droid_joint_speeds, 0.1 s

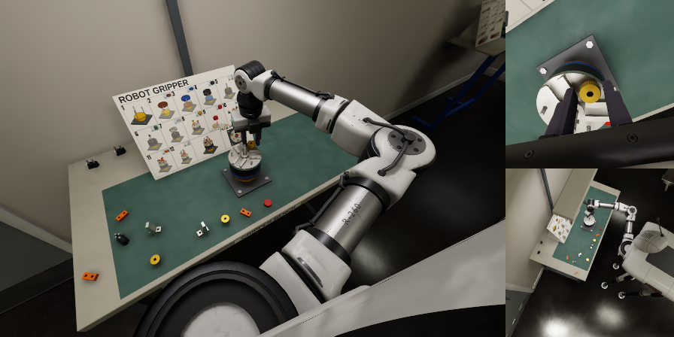R joints 73 97 -89 100 97 -90 32, 712 -201 989, 0 0 -100, -9 -100 0, 33. Torso joints 685. Base. Head -21 51. Camera 241 -27 1471, 59 -22 -78, -36 -93 0

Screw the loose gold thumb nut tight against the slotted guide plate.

[-0.04, -0.06, 0.03, -0.07, 0.01, -0.09, -2.22, 0.70, 0.000, 0.000, 0.000, 0.00, 0.00, 0.00]
